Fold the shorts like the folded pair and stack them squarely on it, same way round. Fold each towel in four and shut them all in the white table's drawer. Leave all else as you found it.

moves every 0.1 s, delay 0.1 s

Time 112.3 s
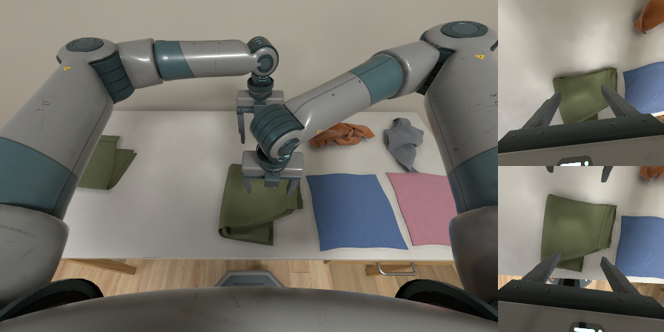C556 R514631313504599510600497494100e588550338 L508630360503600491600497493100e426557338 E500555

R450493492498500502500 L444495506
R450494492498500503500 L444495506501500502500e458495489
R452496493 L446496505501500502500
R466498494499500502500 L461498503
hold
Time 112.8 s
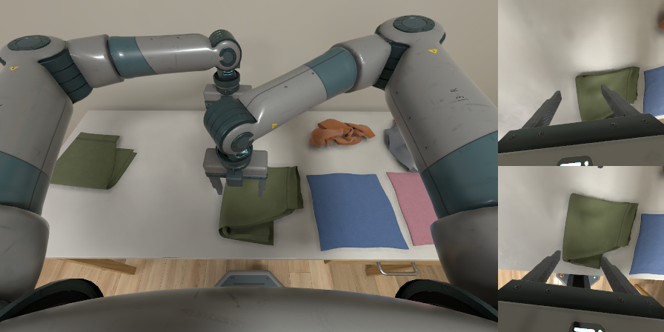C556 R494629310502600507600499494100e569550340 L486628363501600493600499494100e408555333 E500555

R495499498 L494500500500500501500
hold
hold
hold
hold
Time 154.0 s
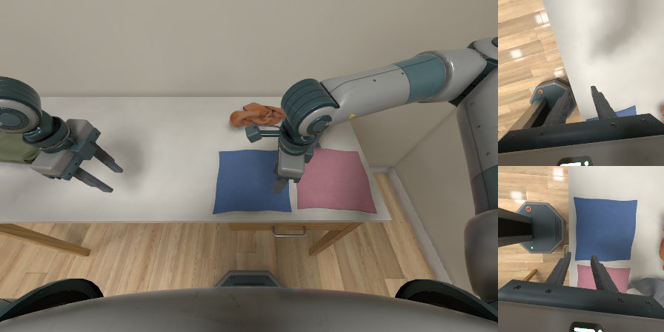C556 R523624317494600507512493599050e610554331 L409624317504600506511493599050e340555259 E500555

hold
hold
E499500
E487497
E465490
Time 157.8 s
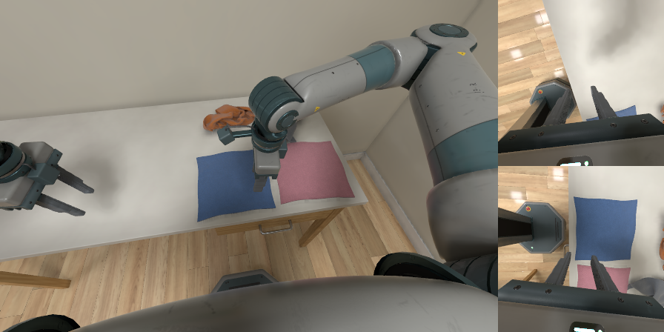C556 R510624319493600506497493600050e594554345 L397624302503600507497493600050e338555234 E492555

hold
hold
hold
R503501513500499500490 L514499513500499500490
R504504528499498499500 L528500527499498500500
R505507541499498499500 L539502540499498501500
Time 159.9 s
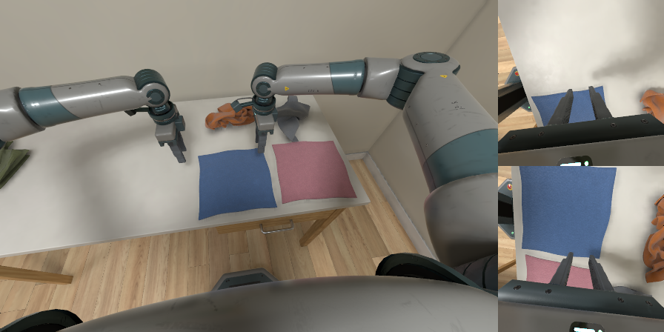C556 R513650370499600500485500599040e593567343 L447647357500600500485500599040e378567308 E492555

R500534527 L530537534e543521526
R500538522 L526541531
R500541514 L519548523
R500541507 L512550513
R500529502 L505538505
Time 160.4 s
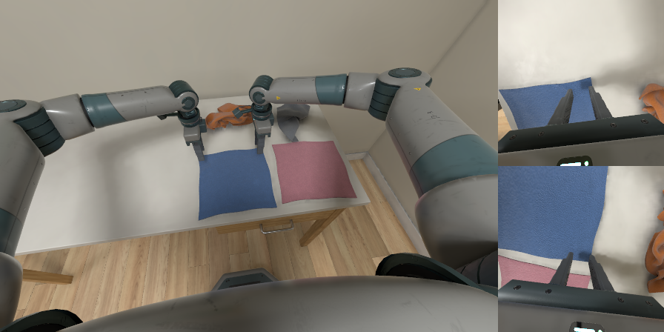C556 R513666379500600499483501599040e587576343 L457665369500600499483501599040e393577315 E492555

hold
hold
hold
hold
hold
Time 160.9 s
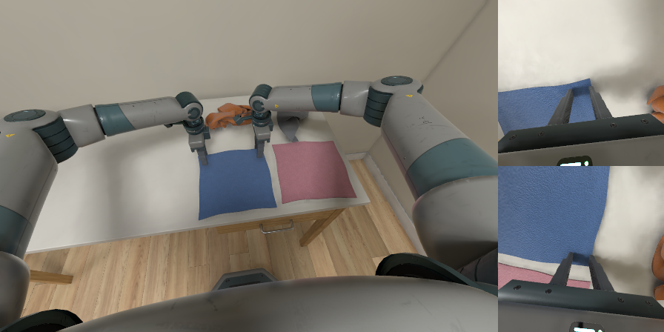C556 R513670379500600500483500599040e587578343 L457670369500600500483500599040e394580315 E492555

hold
hold
R499499499 L499500499
L498500500
hold
L499499499
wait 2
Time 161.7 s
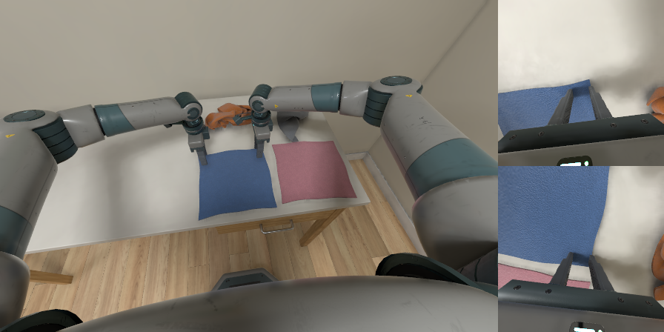C556 R513670379500600500483500599040e587578343 L457670370500600500484500599040e394581315 E492555

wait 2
R500500499 L500501499
R500501499 L500503499
R500502499 L500504499
L500504499
R500501499 L500503499
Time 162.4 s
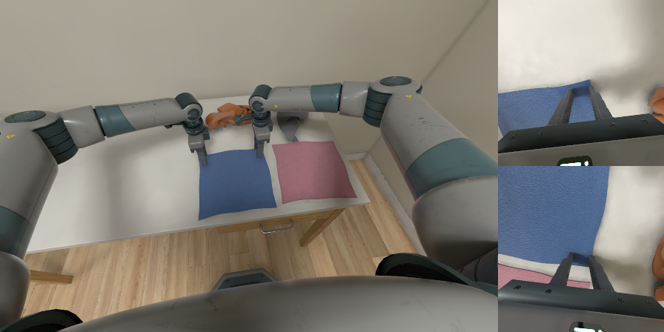C556 R513671380500600500483500599040e587579343 L456671370500600500483500599040e394581315 E492555

R500501499 L500504499
L500503499
R500501499
hold
hold
hold
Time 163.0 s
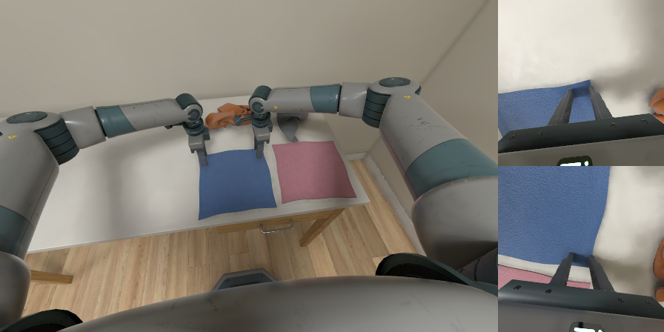C556 R513672380500600500483500599040e586579344 L456672370500600500484500599040e395582316 E492555

R500501499500500500490 L500502499500500500490
R500501499500500500490 L500502499500500500490
R500501499500500500490 L500502499500500500490
R500502499500500500490 L500502499500500500490
R500502499500500500490 L500502499500500500490
R501502499500500500490 L500502499500500500490
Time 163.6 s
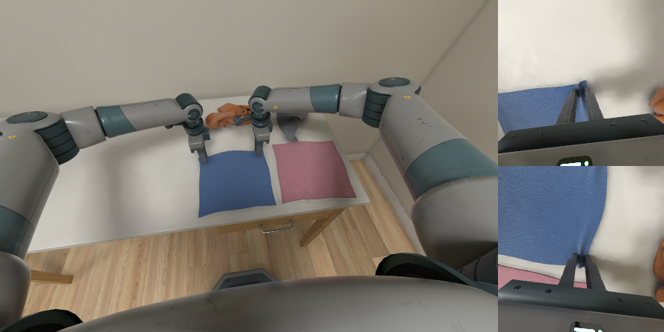C556 R513672380499600500483500599012e586579344 L456672370500600500484500599016e395582316 E492555

R501502499500500500494 L500502499500500500492
R501502500500500499495 L500502500500500500494
hold
hold
L500503499
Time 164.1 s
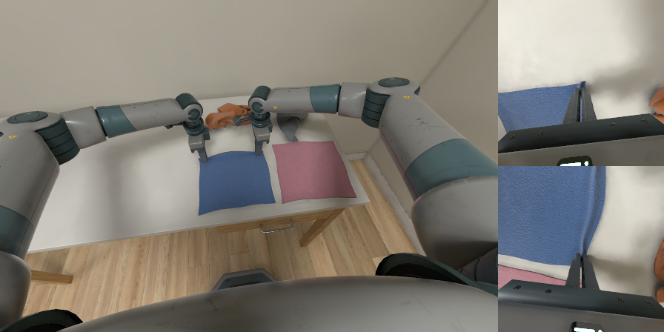C556 R513672380500600500483501599005e586579344 L457672370500600500484501599005e395582316 E492555

R501502500501500500490
L500502499501499500490
hold
R501502500500500500500
L500502500500500500500
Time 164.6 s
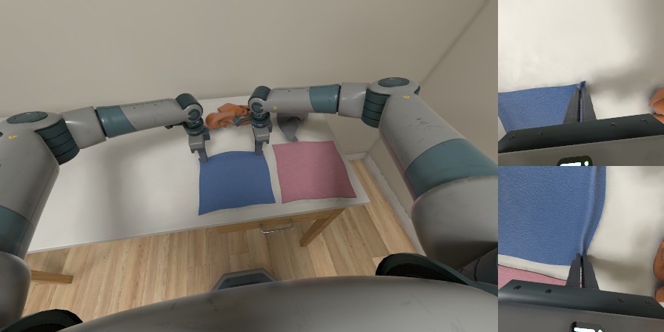C556 R513672380500600500483500599004e586579344 L457672370500600500483500599004e395582316 E492555

hold
hold
hold
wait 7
R502494494 L501494493
R502486488 L501486487
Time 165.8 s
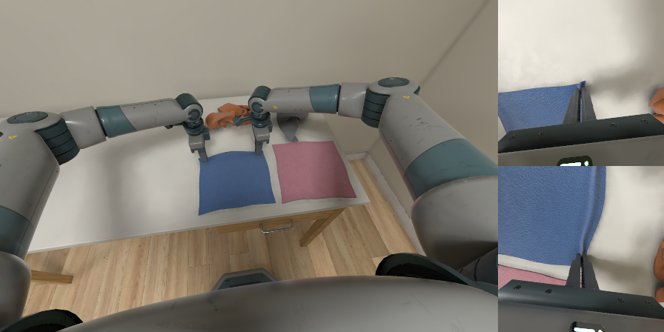C556 R513672380500600500483500599004e586579344 L457672370500600500483500599004e395582316 E492555

R503478482 L502478481
R503474479 L502474479
R504474477501500500500 L503474477501500501500
R504476477503500501500 L503476477503500501500
R504477477505500501500 L503476477505500501500
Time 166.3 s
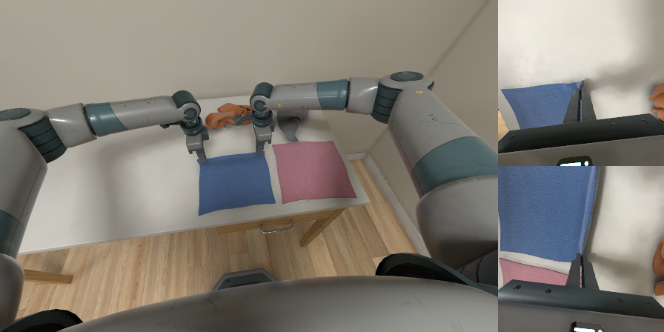C556 R514663372500600501483499599004e593574343 L458663362500600501483499599004e389577313 E492555

R504477476506500501500 L503477476506500501500
R504477474507500501500 L504477474507500501500
R504477473507500501500 L503478473507500502500
R504481472507500501500 L504480472508500502500e491489496
R503485472507500501500 L504484472508500501500
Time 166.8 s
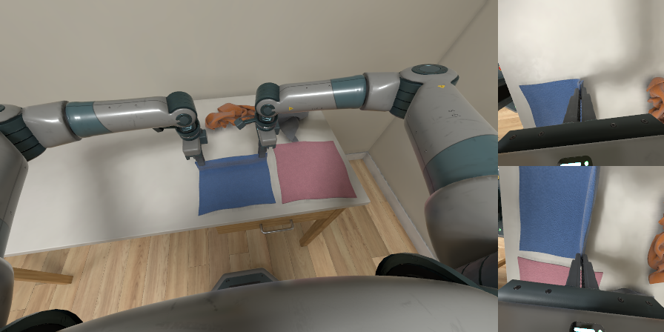C556 R516654363498599511483489598004e600570341 L459654353498599511483489598004e384573311 E492555

R504492472508500501500 L504491472508500501500
R504498473508500501500 L503498472507500501500
R504505472508500501500 L503505471507500502500
R504510471508500501500 L504510471508500502500
R504515471508500501500e502515497 L504515470508500502500
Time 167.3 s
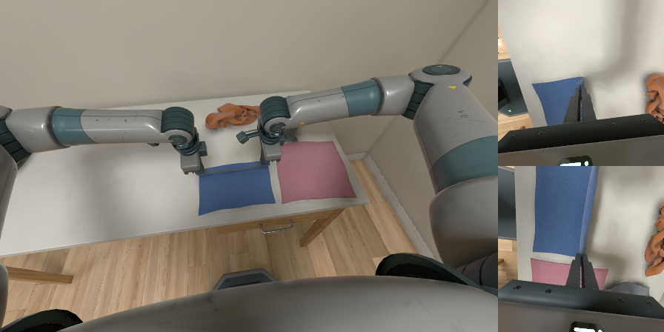C556 R517653352496598521483478596004e603572340 L461652341496598521484478596004e381574309 E492555

R504517471508500501500 L504518470508500502500
R504518472508500501500 L504518472508500501500
R504518473508500501500 L503519474508500501500
R503519475508500502500 L503519475508500501500
R503520476508500502500 L503521476508500502500
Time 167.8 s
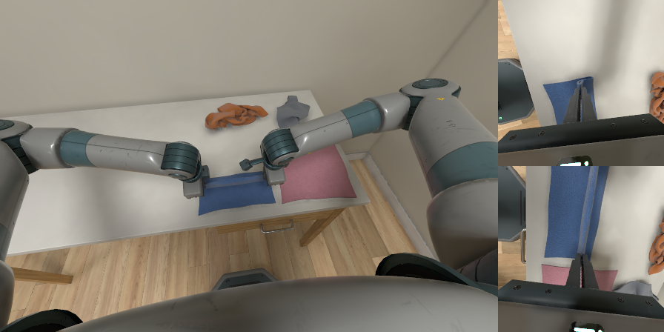C556 R519660341495595532484468593004e603580338 L462660330495595532484467593004e383584307 E492555

R503522478508500501500 L503522477508500502500
R503522479508500501500 L503522479508500502500e510527496
R502516485 L502516485e507518497
Le504509499
hold
